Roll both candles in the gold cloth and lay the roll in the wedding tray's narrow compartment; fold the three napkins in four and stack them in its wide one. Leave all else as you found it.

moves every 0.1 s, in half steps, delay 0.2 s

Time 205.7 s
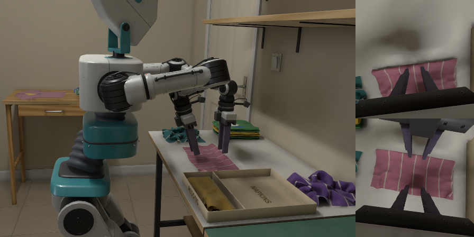C513 R519621602530595506521500402041e526531532 L549621610500600500521500402040e496541662

R503518501 L501520502e501500497
R503518501 L500520500e500506500
R503516501 L498518501
hold
L501504502
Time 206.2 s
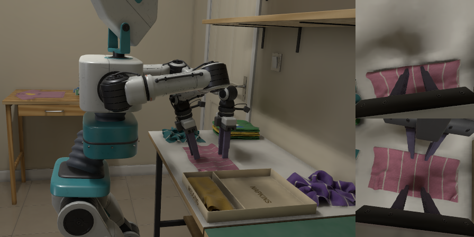C513 R520625603530595506521500402041e526534534 L549626609500600500521500402040e497543661

hold
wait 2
R502502499 L500502500
R502504499 L500504500
L500506500
R500504500
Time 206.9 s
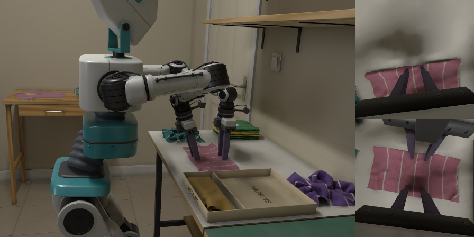C513 R521627603530595506521500402041e526534534 L549627609500600500521500402040e497544661

R500504500 L500504500
R501506502500500500497 L499504498
R503506501 L500504500
R502506499500500500493 L500504500500500500495
L500506500
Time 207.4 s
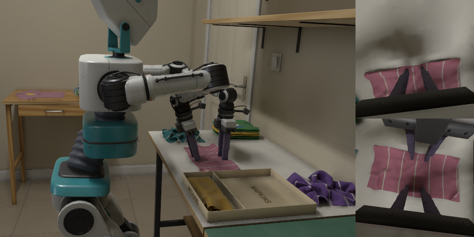C513 R521627603530595507521500402041e526535534 L549628609500600500521500402040e497544661

L500508500500500500495
R500508500
hold
hold
R500508500499500503495 L500508500500500500494
hold
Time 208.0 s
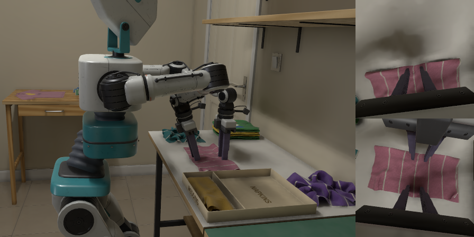C513 R521627603531595507521500402034e526535534 L549628609500600500521500402035e497544661

hold
hold
R501506497500500500495 L498508501499500503495
hold
R499508498500500500494 L498508501500500500494
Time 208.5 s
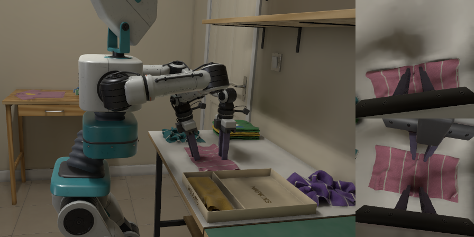C513 R521627603530595506521500402026e526535534 L550628609501600500521500402025e497544661

hold
R500506500498500501495 L500508500501500502494
hold
R500508500501500502494 L498508501500498500495
hold
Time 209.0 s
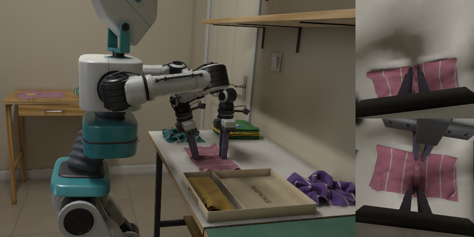C513 R521627603530595506521500402016e526535534 L550628609500600500521500402015e497544661

R499506498500500500497 L499508503501500502496
hold
hold
R500508500
hold
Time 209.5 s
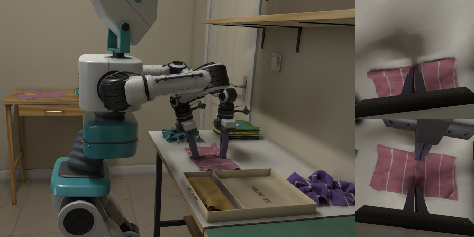C513 R521627603531595507521500402005e526535534 L549628609500600500521500402005e497544661

hold
hold
hold
hold
hold
hold
hold
hold
hold
hold
hold
hold
hold
L498510501
hold
hold
L498508501
hold
L500508500498500501500
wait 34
R500504500 L498504501
R500498500499500503500 L498498501501500502500
R500492500499500503495 L498492501501500502495
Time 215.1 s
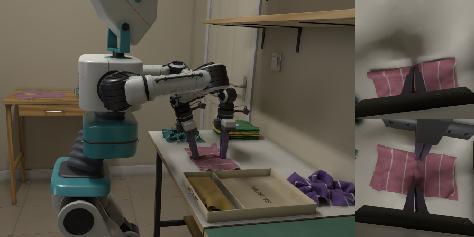C513 R521627603531595507521500402005e526535534 L550628609500600500521500402005e497545661

R502488499 L500486500
R500486500 L500484500
R499484498 L501482502
R499472498499500498500 L501472502
R500460500501500497500 L500460500501500497500
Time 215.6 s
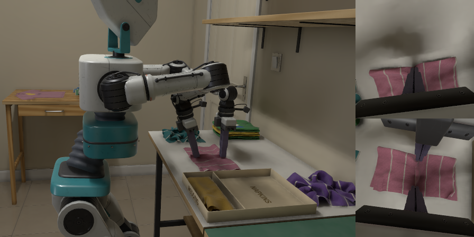C513 R521624603529595506521500402002e526533533 L549625609500600500521500402002e497543661

R499456503501500497500 L499456498
R500456500501500497500 L500454500501500497500
R502454499500500496500 L500454500500500496500
R500454500 L498456501
R500454500500500496500 L500456500501500497500e496472500
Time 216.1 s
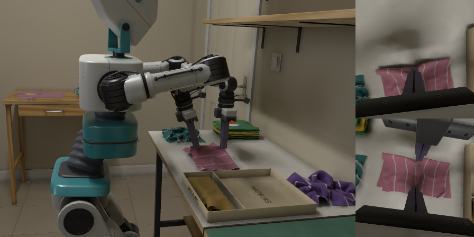C513 R521615603532595507521500402002e525528532 L549615609502600501521500402002e496538662

R500454500 L500454500501500497500e494468501
R499448498500500496500 L499448498503500497500
R499442498500500496500 L501440497502500495500
R501440497501500493500 L501438497502500495500
R501438497 L499438498500500496500
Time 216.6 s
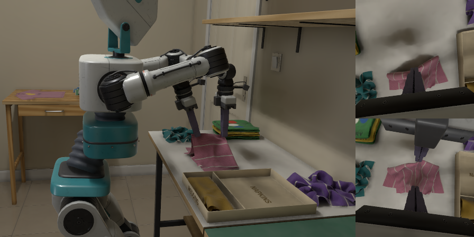C513 R521600603535593508521500402002e523519529 L549600609506600502521501402002e494529663

R501438497500500496500 L501438497500500496500
R501438497502500495500 L501438497502500495500
R501438497501500493500 L501438497502500495500e489464494
R501442497499500494500 L501442497502500495500
R499464498 L499464498
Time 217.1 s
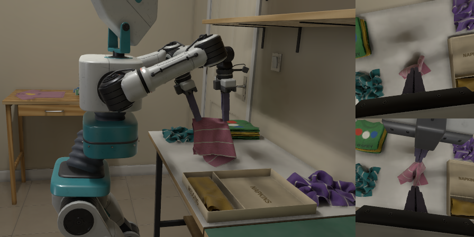C513 R521584602539591509521500402002e520512526 L549585609510599503521500402002e492523663

L500490500499500498500
L502502499
hold
hold
L500500500
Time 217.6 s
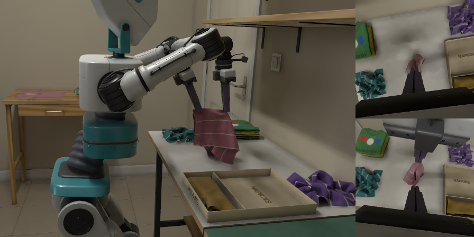C513 R521576602542590509521499402002e518508526 L549577608513599503521500402002e491518662

hold
hold
hold
hold
hold
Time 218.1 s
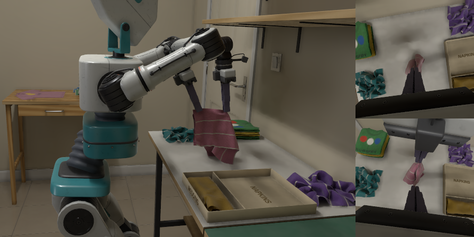C513 R521576602542590509521499402002e518508526 L549577608513599503521500402002e491518662

R496500526 L494502527
R490502552 L490504552
R485504565502500499500 L487504565
R486504563 L486502563501500502500
R487504560 L486502558e473502542
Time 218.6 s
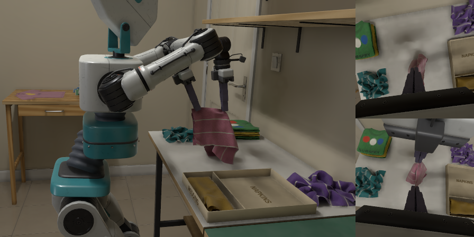C513 R520577609542590508521499402002e517508531 L548577616513599503521500402002e489519667

R488504562501500502500 L487504560e472502541
R486504563 L488504562e469502540
R486504558 L488506558499500503500e472508536
R492514532 L491514530
R497526503501500502500 L495524504500500504500
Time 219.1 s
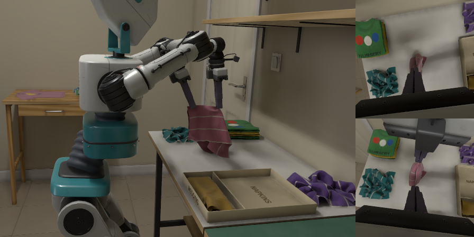C513 R516578626541591508521500402002e512510547 L544578632513599503521500402002e481520679

R498530490502500504500 L499530492
R500530489500500504500 L500530489501500502500
R499530492 L499530492499500503500
R499528492499500503500 L498530490
R500522485499500503500 L497522484499500503500
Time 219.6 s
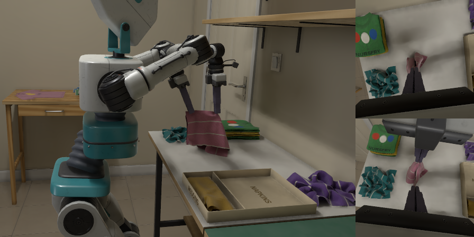C513 R515585627539592509521500402002e513514550 L543586633509600502521500402002e481525681

R499516477499500503500 L499514477
R499510472499500503500 L500510474499500503500
R499508472499500503500 L500510474
R500510474499500503500 L500510474501500502500
R500510474499500503500e508496479 L501510473501500502500
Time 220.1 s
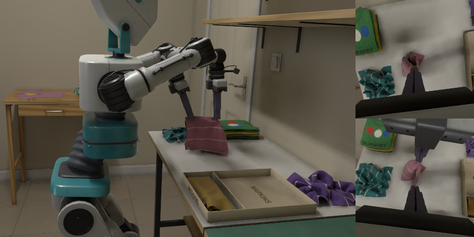C513 R515589621537592508521500402002e515516547 L543590628507600502521500402002e483526679

R500510474499500503500 L500510474499500503500
R500512474499500503500 L499512472499500503500
R501520471 L500520470499500503500
R501528467499500503500 L503528466e516506478
R502532464 L503532466e516506478
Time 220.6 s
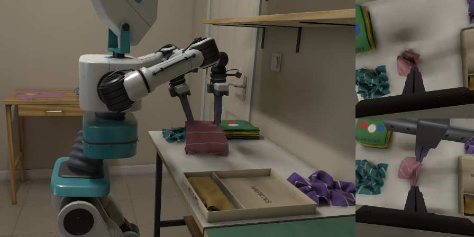C513 R515593614535593508521500402002e518515541 L543593620505600502521500402002e487527674

R502534464 L503532466499500503500
R503532466501500502500 L501532467
R503532466499500503500 L500532465
R500532465499500503500 L502532464
R501532467 L503532466498500501500
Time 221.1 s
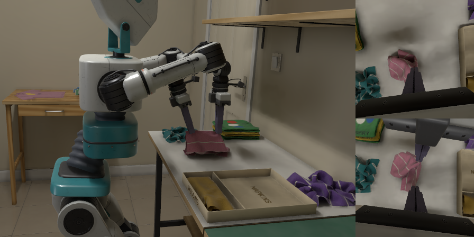C513 R515602604533594508521500402002e522519533 L543603610503600501521500402002e493531667

R502534464499500503500 L503532466499500503500
R502532464 L500534465
R502532464 L500532465
R501532467 L501532467
R501532467499502503500 L503532466498500501500
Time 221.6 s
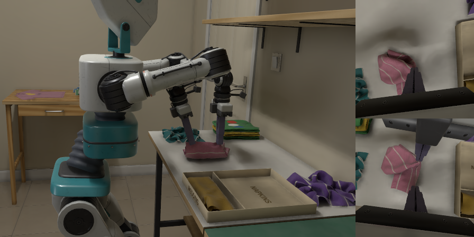C513 R515611594532594507521500402002e525523525 L544612601502600501521501402002e497536659

R503532466 L502532464499500503500e513516466
R502532464499500503500 L502532464e513512464
R501530467 L501530467
R500520480 L500518480498500501500
hold
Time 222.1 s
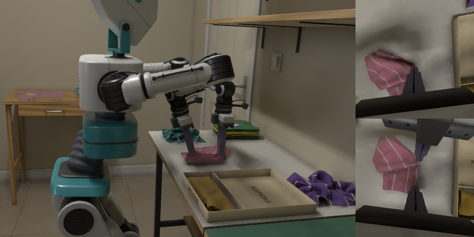C513 R516620585530595507521500402002e527527519 L544621591501600501521501402002e500540651

hold
hold
hold
L500500500500500500510
L500502500500500500513
hold
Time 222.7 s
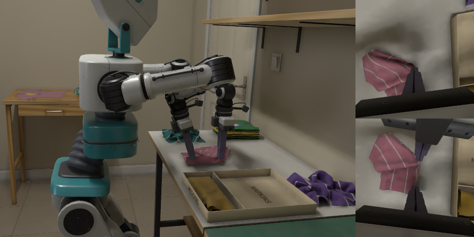C513 R516621584530595507521500402002e527528518 L544621590500600500521500402002e500541650

L500502500500498500513
hold
L500498500
L501482502
L500464504
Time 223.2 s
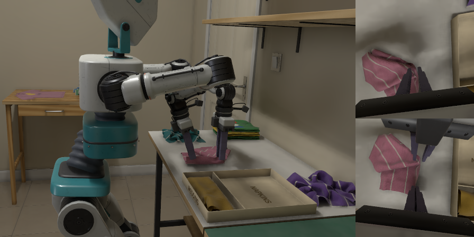C513 R516621584530595507521500402002e527528518 L544622590500600500522500402022e501541650

L498456505
R500500500503500501500 L498458510
R500500500515500504500 L488472532
R501502497527498508500 L477486553e481484552
R501502497533498510500 L472494562e477486558
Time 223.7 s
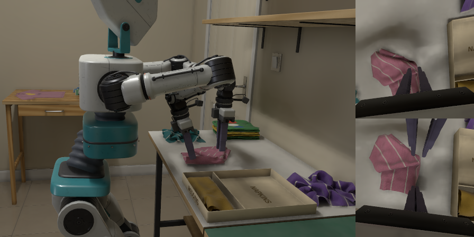C513 R516621585530595509521502402002e527528518 L544612592500600500522500402022e500537652

R499500498533498512500 L473494564
R499500498533498512500 L471496565
R501500497533500512500 L471496565
R501500497533500510500e473528413 L473494564
R501498497530498509500 L471496558
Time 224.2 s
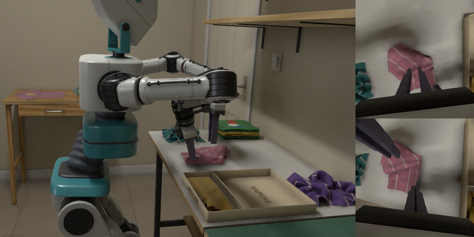C513 R516621584519589540520537409002e525537488 L536610611501600500522499402022e491535672

R499498498518498507500 L459506531
L447518499
L441524484e492498508
L441524484
L443522483
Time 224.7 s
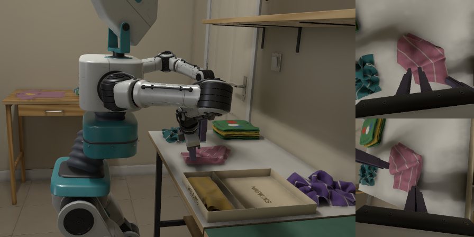C513 R516621583514583553519551416002e520540478 L525612618500600500522500402022e485535680

L440522482501500502500
L440522482
L445522484
L466514491
L488504497
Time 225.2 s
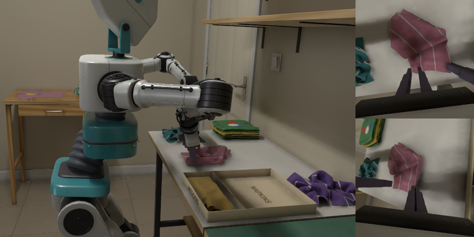C513 R516621583515584553519550416002e521540478 L509618613500600500522500402022e483536682

hold
hold
L500510500
L500520500
L497524499
